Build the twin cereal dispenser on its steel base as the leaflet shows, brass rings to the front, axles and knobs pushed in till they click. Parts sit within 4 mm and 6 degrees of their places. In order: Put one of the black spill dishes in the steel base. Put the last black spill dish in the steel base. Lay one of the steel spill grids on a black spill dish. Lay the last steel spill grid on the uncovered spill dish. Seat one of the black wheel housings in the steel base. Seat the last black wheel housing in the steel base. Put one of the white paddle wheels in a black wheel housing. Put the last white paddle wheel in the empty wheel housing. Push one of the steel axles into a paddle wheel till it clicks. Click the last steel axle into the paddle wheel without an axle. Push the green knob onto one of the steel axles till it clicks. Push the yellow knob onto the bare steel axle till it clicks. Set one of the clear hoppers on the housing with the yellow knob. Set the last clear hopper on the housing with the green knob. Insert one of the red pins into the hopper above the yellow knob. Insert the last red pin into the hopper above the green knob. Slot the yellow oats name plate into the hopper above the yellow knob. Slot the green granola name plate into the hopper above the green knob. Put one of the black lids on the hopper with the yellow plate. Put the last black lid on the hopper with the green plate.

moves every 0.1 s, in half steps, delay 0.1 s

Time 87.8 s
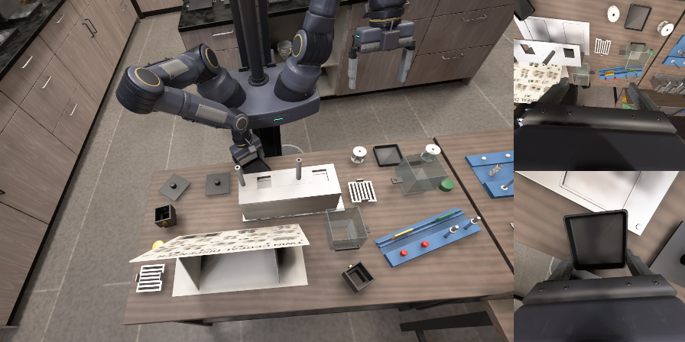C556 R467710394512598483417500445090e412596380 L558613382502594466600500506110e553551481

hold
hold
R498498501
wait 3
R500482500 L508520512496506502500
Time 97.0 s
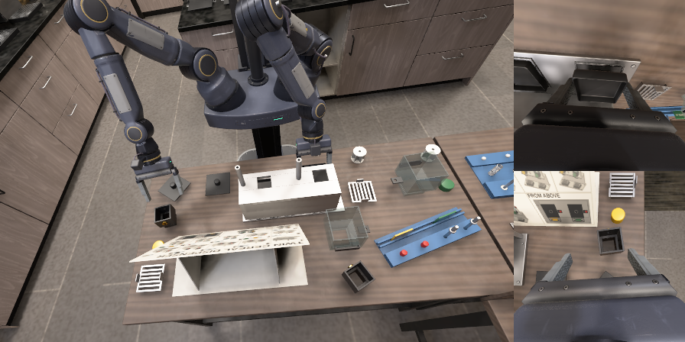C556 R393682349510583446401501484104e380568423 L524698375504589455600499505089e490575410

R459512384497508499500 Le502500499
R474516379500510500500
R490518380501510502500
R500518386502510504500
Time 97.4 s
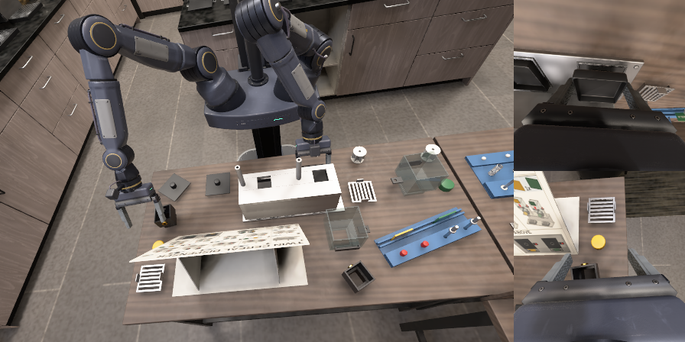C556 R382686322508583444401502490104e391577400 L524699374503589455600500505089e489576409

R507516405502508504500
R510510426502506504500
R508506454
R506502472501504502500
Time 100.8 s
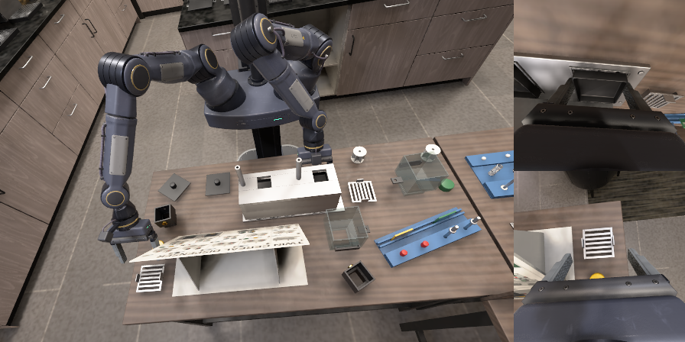C556 R383691301502584445400500496104e405588385 L525706371503589454600500506089e485586404

R505542473
R504540476 L501500502
R503534479
R502522486
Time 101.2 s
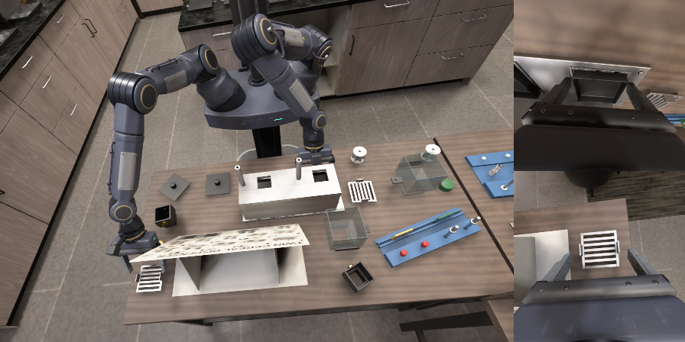C556 R384701295502584446400500496104e406598380 L525706371503589455600500506104e485586404

R503514492500500500460
R501506497500500500460
R502502499500500500460
hold
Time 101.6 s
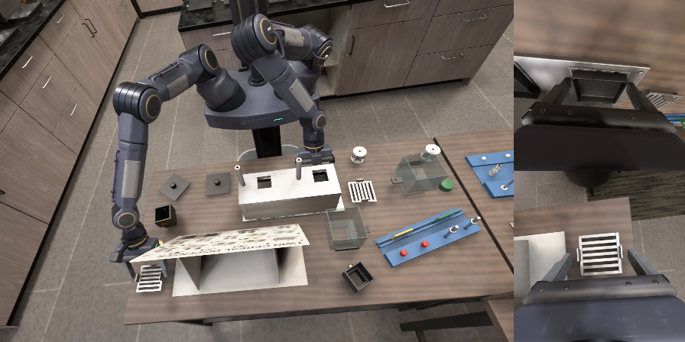C556 R384705292502584446400500496104e407603378 L525706371503589455600500506104e485586404

hold
hold
hold
hold
hold
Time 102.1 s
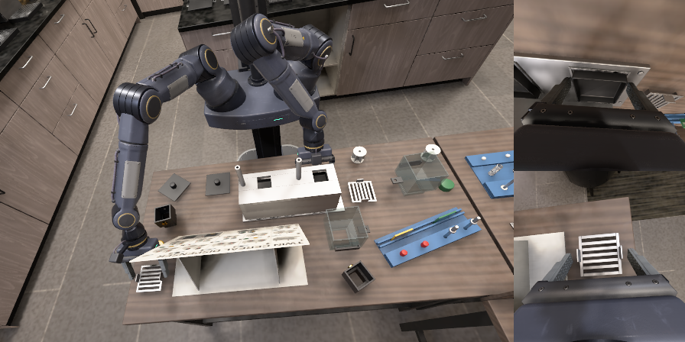C556 R384705292502584446400500496096e407603378 L525706371503589455600500506104e485586404

R501498502498500501460
R501498502498500501490
R501498502500500500490
R501498502500500500490 L501500502
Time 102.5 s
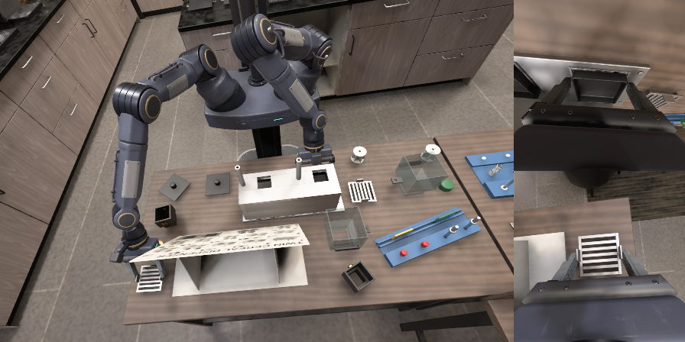C556 R384705292502584446400501496080e406603378 L525706371503589455600500506104e485586404

hold
R500484504 L500486509
R499458507 L501464520
R492430520497502504500 L511442530505496506500
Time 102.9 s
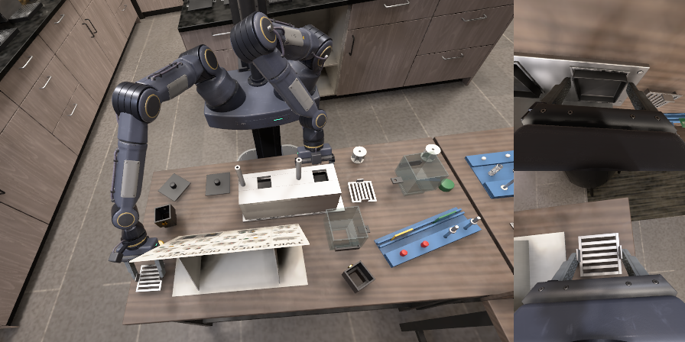C556 R384702292502584446400500496080e407601379 L525703372503589455600500506104e485583406

R484412539497502508500 L529432532514490515500e600398531
R480408559496502511500 L553438532520480523500e652394528
R486420571498500510500 L572458533520470528500e686418520
R492434582499500512500 L582474531518462531500e695444520
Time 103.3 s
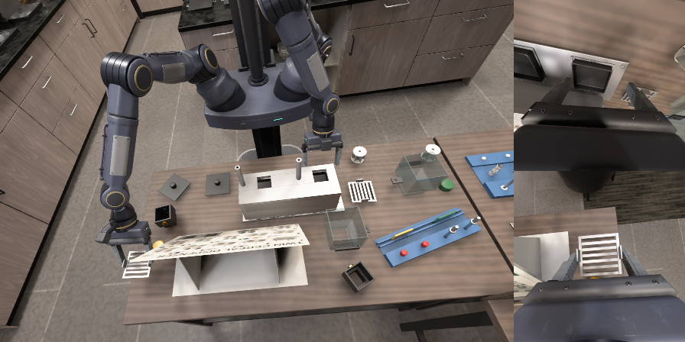C556 R381686301497583444400495498080e407587385 L532692378496593464598510516104e503567411

R508450588499498512500 L584484521519456533500e653474516
R522468590501496511500 L578492513520454531500e579502497
R534484592504496507500 L571498503524450531500e523522469
R549498603505494506500 L569500486531442531500e491542442
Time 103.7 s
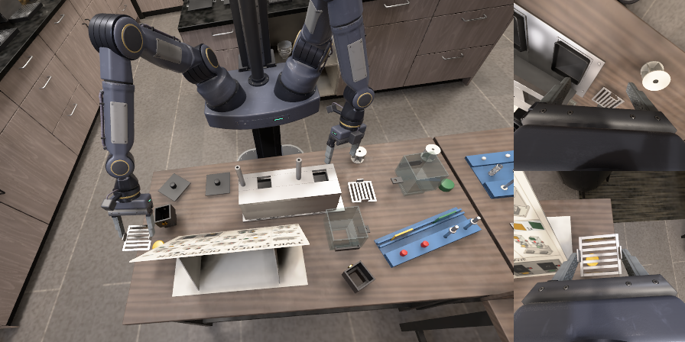C556 R383677319492582443401487496080e405571399 L548689382484595473584527548104e533560414

R565508609505492506500 L569500468536436531500e484560427
R576514605505492506500 L562498449539432530500
R584518597504492504500 L553498436540432527497
R593520588504494503500 L545500429538434523500
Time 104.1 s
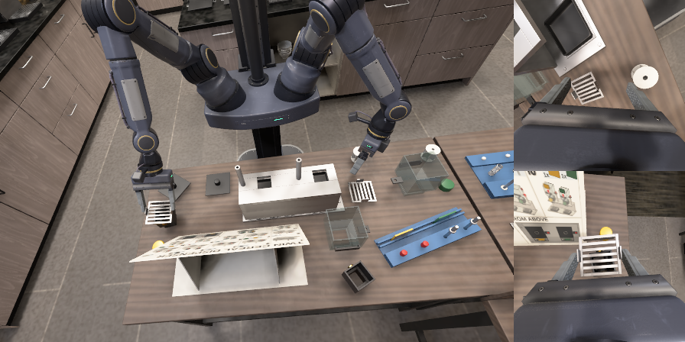C556 R397679340490583446402483491080e403563411 L562689373472595488547524585104e531571401

R601520582503496501500e516492501 L541500429537440520497
R609518571502496499500 L531498440529452514500
R612518561501496497500 L522498458521466510500
R614518555 L512498474512478505500
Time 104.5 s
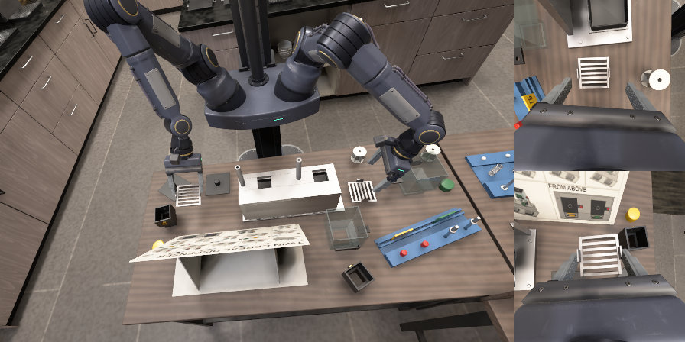C556 R421684357492584447402483487080e406561411 L570689359463593500506503600101e536587388

R620516550498498496500 L505498484506488504500
R622516544498498496500
R622518540497498495500
R622518536499500494500
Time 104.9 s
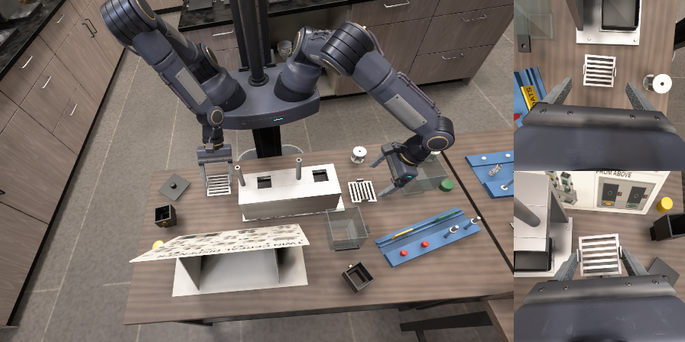C556 R443687365494584446402484486080e416564404 L571689357461592501501500600101e537590387

R621518529498502492500
R623518524498502487500
R613520516499504485500e580532476
R589518505501508484500e561528483
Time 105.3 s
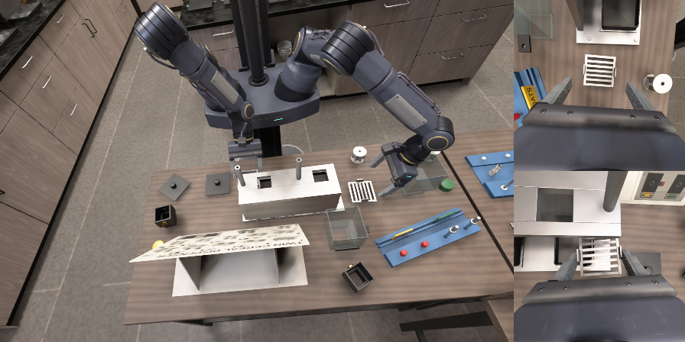C556 R468691370499583445401491488080e434570395 L571689357461592500501500600101e537589387

R564514495502508486500e536524487
R536508491502506490500e512518488
R519504493501504493500e503510492 L498498501
hold
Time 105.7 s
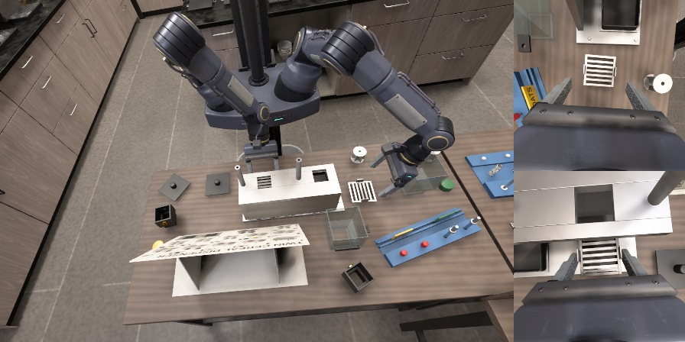C556 R480694369503584446400499493080e443575393 L571689357461592500501500600101e537589387

hold
R498498501 L499498503
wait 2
R498498501
R496498500 L496498502
hold
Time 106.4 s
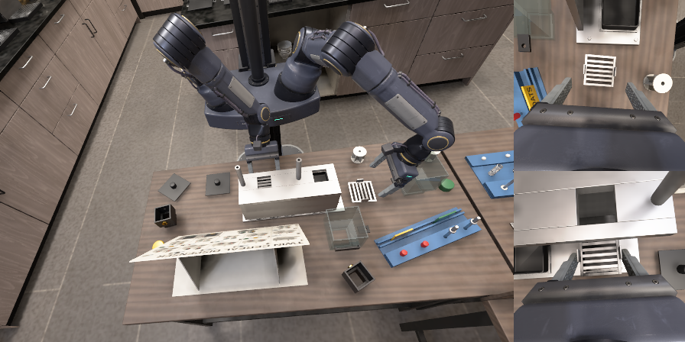C556 R480694369503584446400500494080e443575392 L571689357461592500501500600101e537589387

hold
L498496501
hold
hold
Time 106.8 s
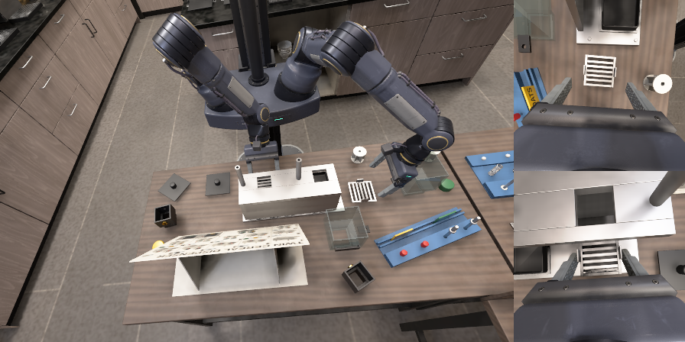C556 R480694369503584446400500494080e443575392 L571689357461592500501500600101e537589387

R499500494496502496500
R499502485491502491500
R500504482493502490500
R500504487494500492500
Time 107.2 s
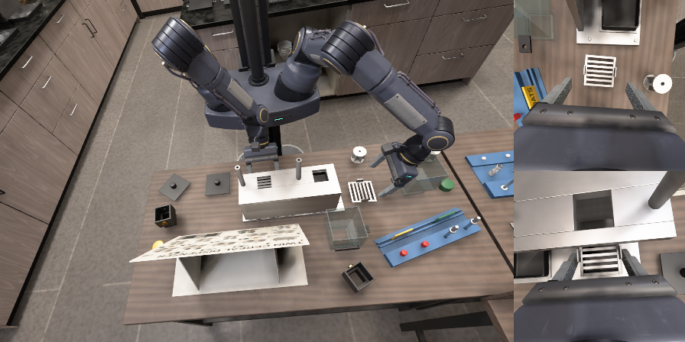C556 R480694366506582443400503495080e442577391 L571689357461592500501500600101e537589387

R499506494496500496500
R498510501
R494510505
R489506510
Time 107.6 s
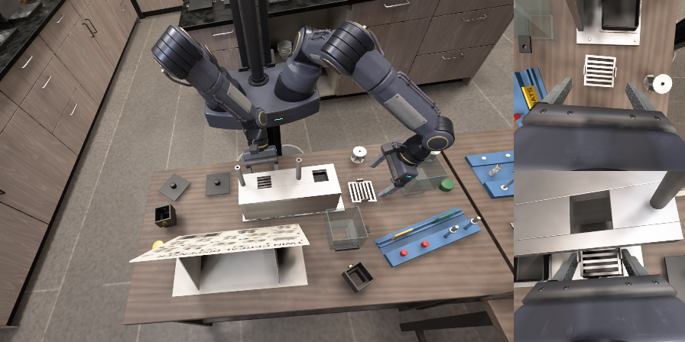C556 R480696365508580441400506494080e441579388 L571689357461592500501500600101e537589387

R491506509504500504500
R497510504510500511500
R504514498510500511500
R504516498
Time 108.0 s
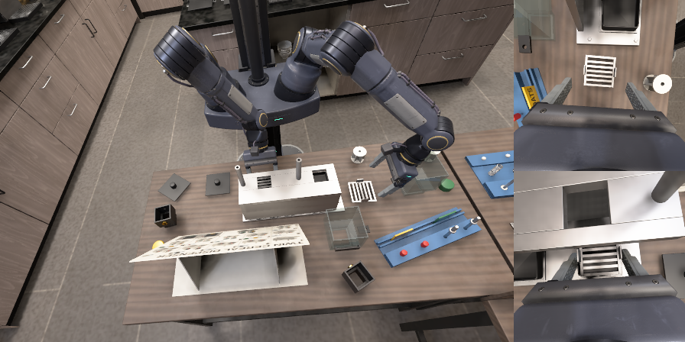C556 R479699366504584445400501495080e443580388 L571689357461592500501500600101e537589387

R504516498
R500514500
R501512502
hold
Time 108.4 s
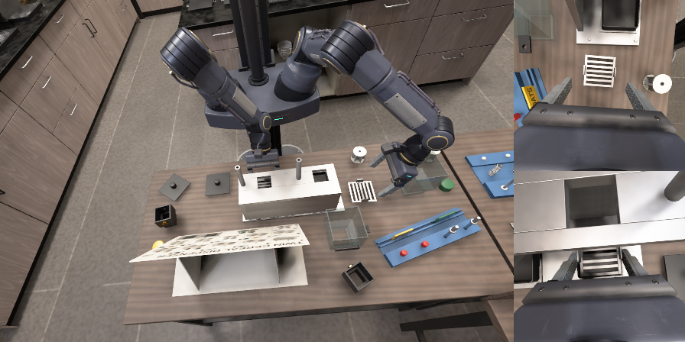C556 R480700365501583444400498495080e445582388 L571688357461592500501500600101e537589387

R501510502
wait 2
R501494502
R501474502
R498464501
